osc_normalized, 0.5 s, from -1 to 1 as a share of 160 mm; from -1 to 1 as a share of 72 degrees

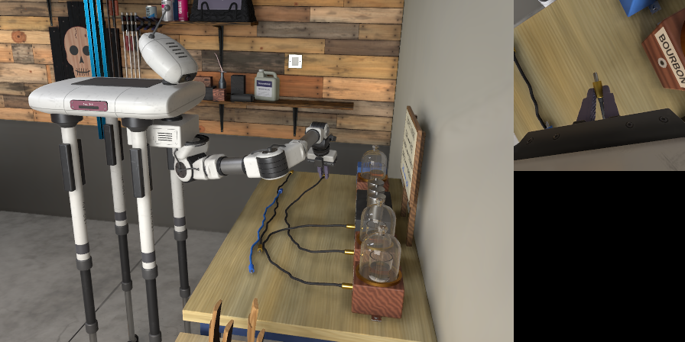R 707 286 79, 10 36 -93, 97 -26 1, 14. Base. Camera 822 -1597 728, -20 93 -32, 98 21 1

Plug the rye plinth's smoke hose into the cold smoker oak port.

[0.068, -0.411, -0.017, 0.000, 0.004, -0.273, 1.00, 0.000, 0.000, 0.000]
